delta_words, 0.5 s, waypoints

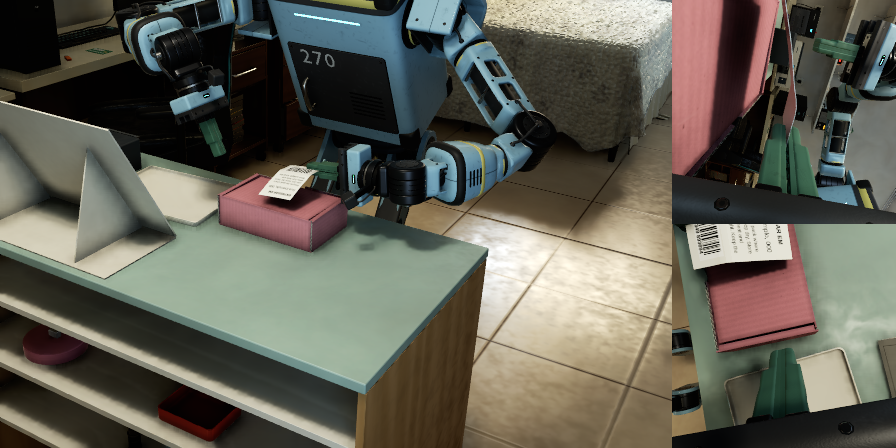R -214 585 1507, 38 90 -22, -50 0 -87, 0. L -23 609 1484, -84 11 54, -9 -99 7, 0. Base. Camera 726, 1 44 90, 100 -3 0

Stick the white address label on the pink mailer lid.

R right 77 down 30 near 54 tipaway 0 L right 5 down 2 near 4 cw 1 close 1
